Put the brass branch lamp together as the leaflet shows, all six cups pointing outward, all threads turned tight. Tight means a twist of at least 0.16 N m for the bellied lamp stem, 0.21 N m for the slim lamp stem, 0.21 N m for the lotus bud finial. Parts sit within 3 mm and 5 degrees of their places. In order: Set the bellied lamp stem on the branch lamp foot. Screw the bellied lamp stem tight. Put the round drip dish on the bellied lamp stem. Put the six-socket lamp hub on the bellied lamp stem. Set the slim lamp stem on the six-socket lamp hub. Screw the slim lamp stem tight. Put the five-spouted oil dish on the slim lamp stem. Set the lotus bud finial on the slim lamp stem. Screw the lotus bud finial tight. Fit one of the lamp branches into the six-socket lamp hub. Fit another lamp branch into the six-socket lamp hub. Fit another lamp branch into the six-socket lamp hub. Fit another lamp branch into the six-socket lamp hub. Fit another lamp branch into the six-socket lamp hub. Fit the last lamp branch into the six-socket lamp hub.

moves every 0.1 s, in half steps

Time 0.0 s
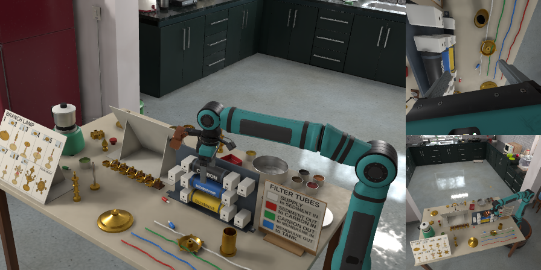C528 R513724598500600500472500404110

R502498499
R502492499
R502480499
R504458499
R508432498501500502500
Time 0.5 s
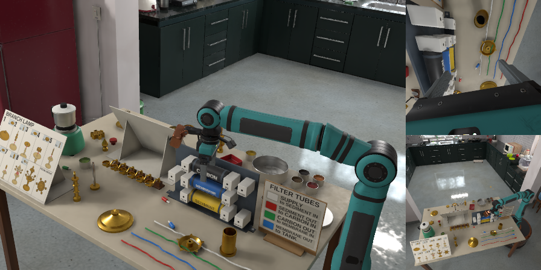C528 R513722598500600500472500404110

R516404497502502506500
R529382498504504507500
R545370497506508513500
R561366496509510516500
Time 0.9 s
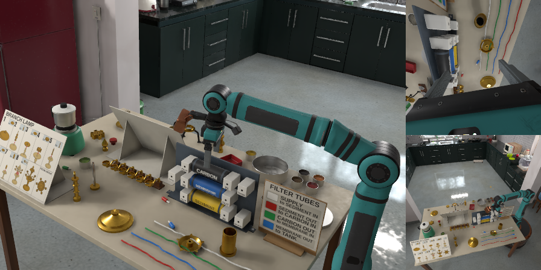C528 R516705598497600502470501405110

R576370494511512522500
R588376492512512523500
R593380492512514525500
R597384494514514527500
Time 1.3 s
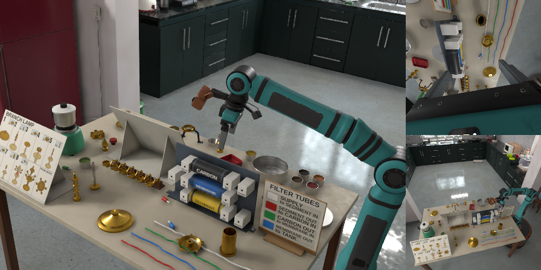C528 R529685597485598508464502407110

R599384494515514528500
R599384492515514529500
R599384493515514526500
R599384494514514527500
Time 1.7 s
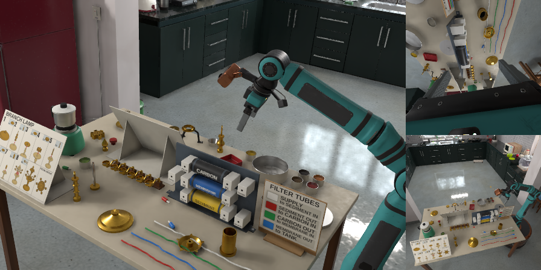C528 R544667596471594517456503410110

R600384492515514526500
R600382493514516527500
R601382492513516528500
R600384494514516527500
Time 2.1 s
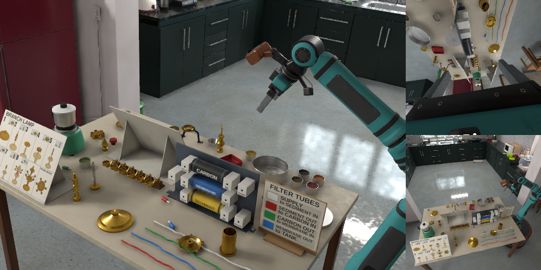C528 R560649595459587527448502414110

R595392494514514525500
R585402495513512523500
R566422496510510518500
R547444498507506513500
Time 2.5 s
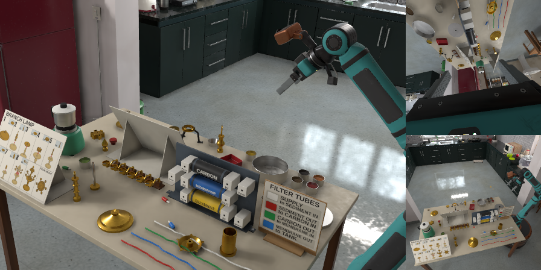C528 R573633594450579536442500418110

R528466499505504507500
hold
hold
hold
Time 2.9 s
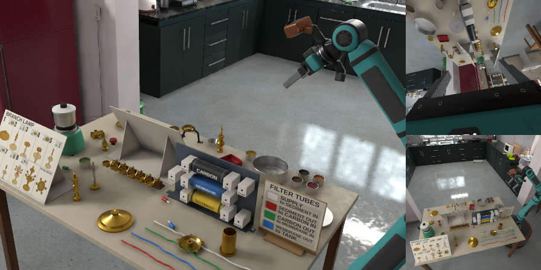C528 R577628594448577538441500419110

hold
E505510
E518535
E535569
E551599
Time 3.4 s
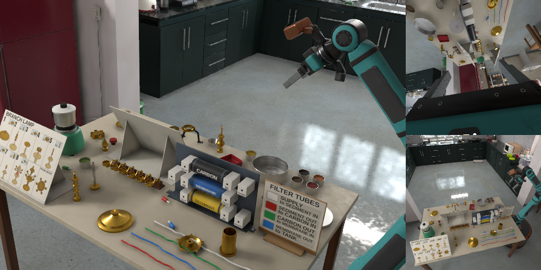C528 R577628594448577538441500419110

E559614
E557611
E545588
hold
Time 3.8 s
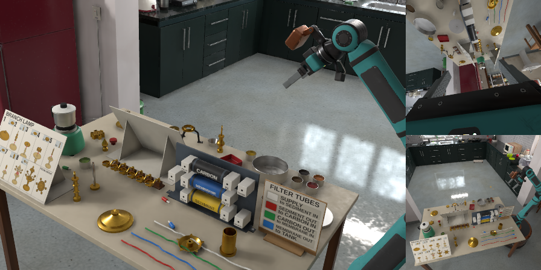C528 R577629594448577538441500419110

hold
hold
hold
hold
hold
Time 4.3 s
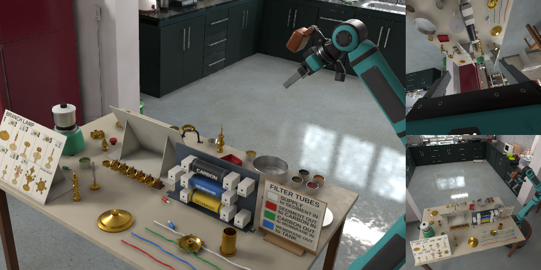C528 R577629594448577538441500419110

hold
B499499500
B495495500
R503498500 B489487500
B482478500
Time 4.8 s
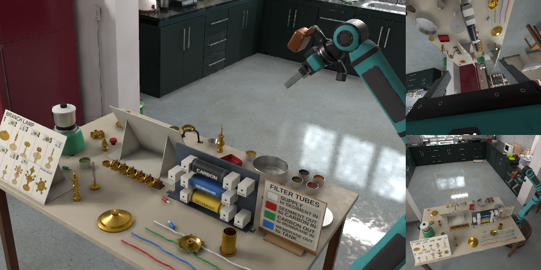C528 R579629595449577538441500419110

B475469500
B468462500
B463457501
B460453501
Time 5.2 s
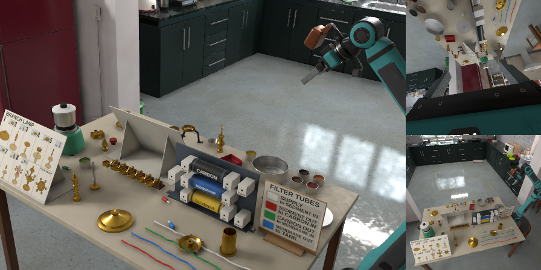C528 R596628606448577538441500419110

B458449500
B456447500
B455447500
B456448501
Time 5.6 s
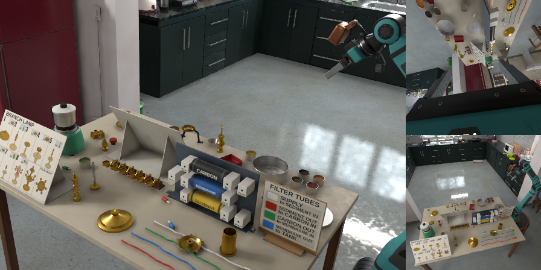C528 R619628622448577538441500419110

B459451500
B462455500
B466460500
B472467501
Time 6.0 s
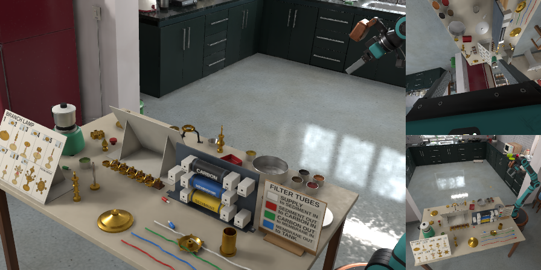C528 R640628636448577538441500419110

B479475500
B486483500
B493491500
hold
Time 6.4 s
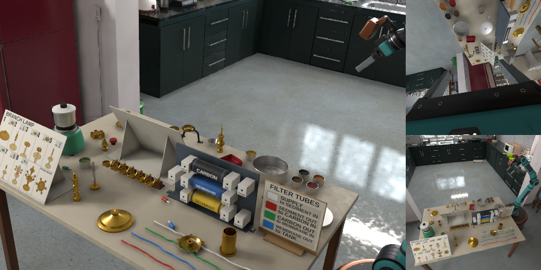C528 R649628642448577538441500419110

hold
hold
hold
R493508510499500498500
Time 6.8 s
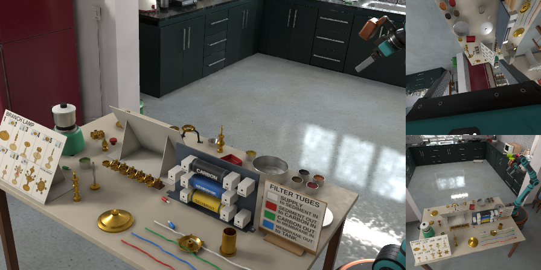C528 R649628642448577538441500419110

R481520521498500497493
R462538543496502495500
R448554558495502494494
R434568573492502493500
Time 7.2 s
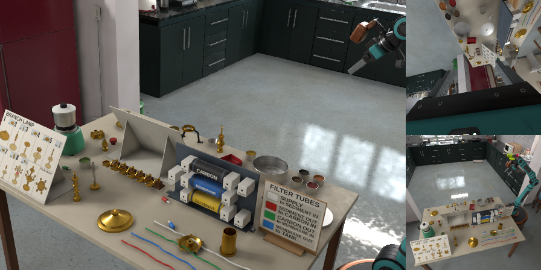C528 R643635648451579537441500420097

R426576582491502492494
R421582588492502489500
R420582590492502489494
R420584590493504490500
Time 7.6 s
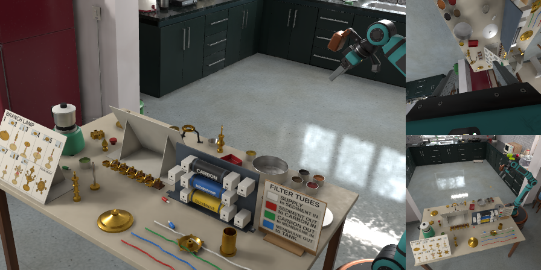C528 R630648662456583533440500420085

R421584587493504490494
R421584588493504490500
R422582588493502491494
R422582589490502490500
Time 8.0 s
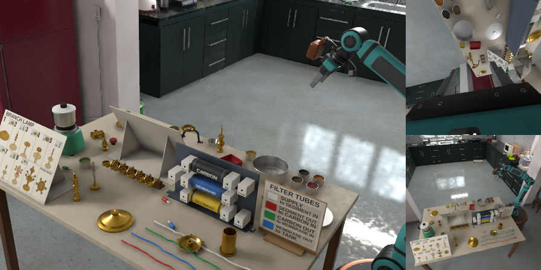C528 R617661676461587530438500421073

R421582587490502490494
R421582588493502491500
R419582587493502491494
R421582586493502491500
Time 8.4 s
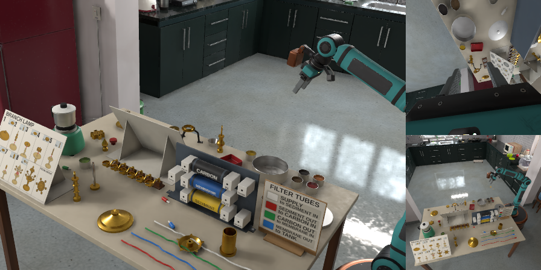C528 R604674690466590526437499422061

R421582587492504491495
R421582587492504491500
R421582587492502491500
R421582586491502489500
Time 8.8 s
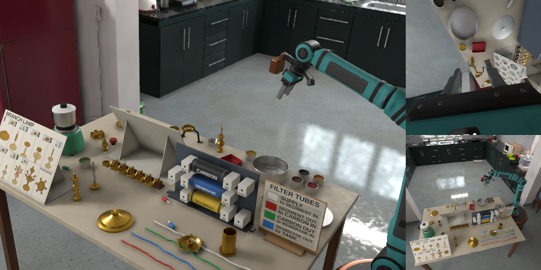C528 R591688704472593522436499423056

R421582586491502489500
R421582587491502489500
R421582587492502491500
R420582586492502491500
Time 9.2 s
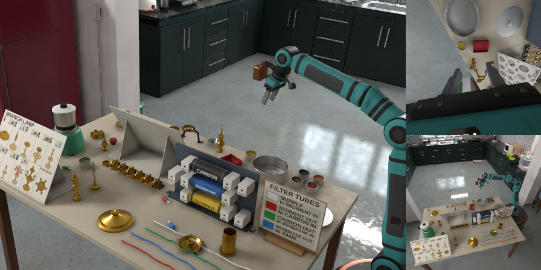C528 R578701719478596517435499424056

R419582587492504491500
R418582586492504491500
R419582586492504491500
R421582586494502490500
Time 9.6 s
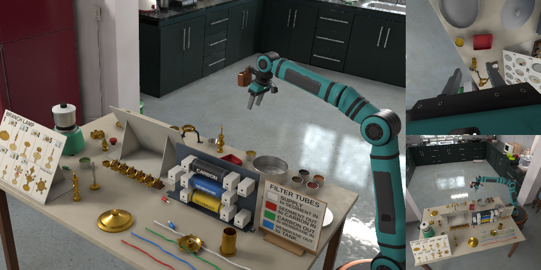C528 R565715733483598513434499425056

R421582586494502490500
R420582585492502488500
R420582585491502490500
R422584584491502490500
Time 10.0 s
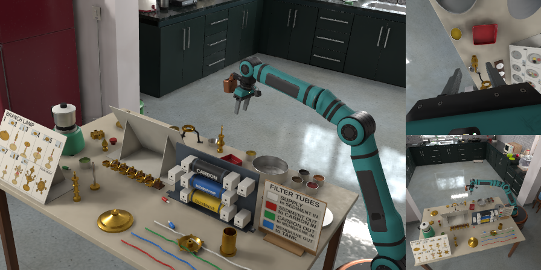C528 R552728747489599509433499426056

R422586584492502491500
R425588582492502491500
R427592578492504488500
R436598567491504487500
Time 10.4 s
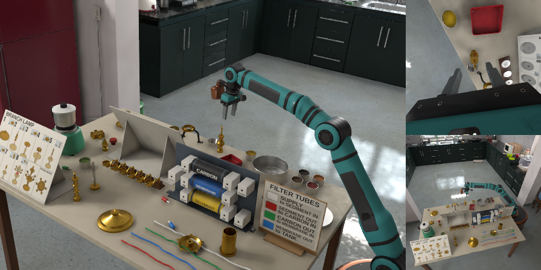C528 R540743760495600504432500427056

R450602552491504487500
R469606532
R487604515
R497590503
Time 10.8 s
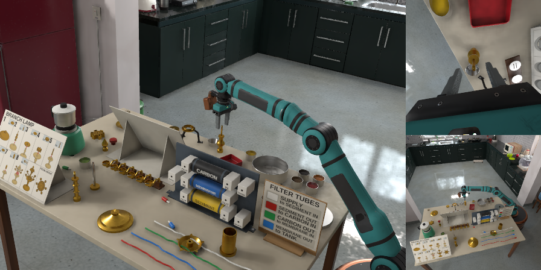C528 R535760766500600500431500428056

R501570499
R501544499
hold
hold
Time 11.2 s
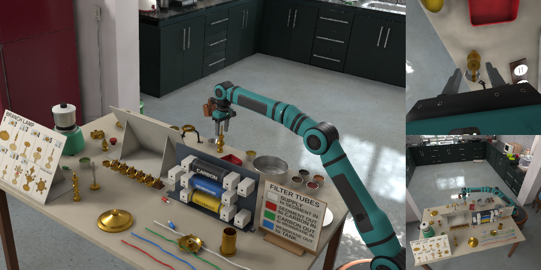C528 R535767766500600500431500428056

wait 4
R501494496
R503492494
hold
hold
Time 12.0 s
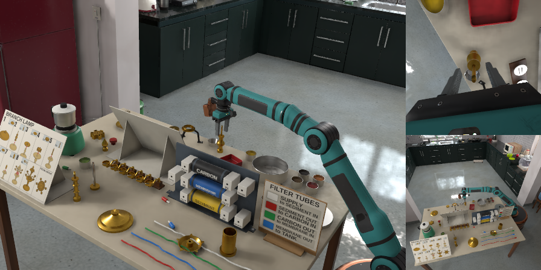C528 R535767765500600500431500428056

hold
hold
R500506497
R501516496
R501530496
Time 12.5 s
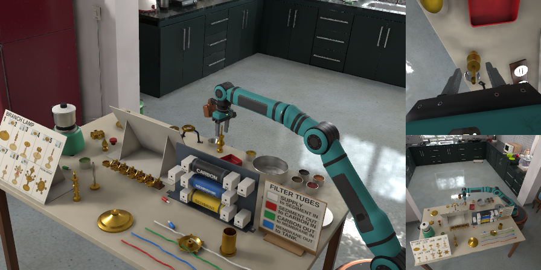C528 R535769765500600500431500428056

R501536496
R500536497
R500532497
hold
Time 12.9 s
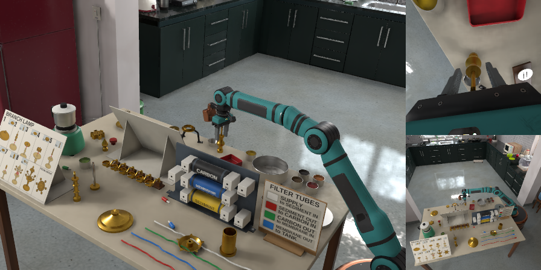C528 R535775765500600500431500428056

R501508496
hold
R503498497500500500460
R501496499500500500460
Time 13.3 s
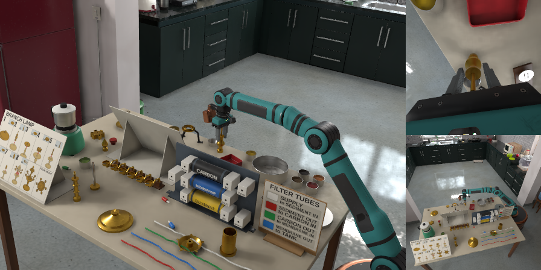C528 R535776765500600500431500428033

R501496499500500500460
R501496499500500500490
R501496499500500500490
R501496499500500500490
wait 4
R501480499
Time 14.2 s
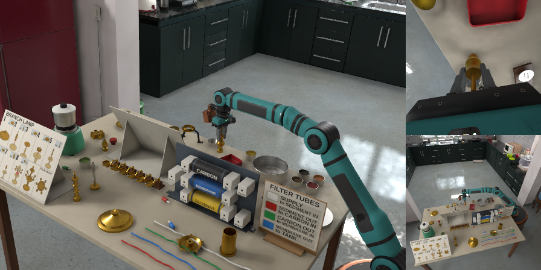C528 R535776765500600500431500428032

R503462497500498500500
R506436492500494500500
R514416483501488501500
R534404466501480501500
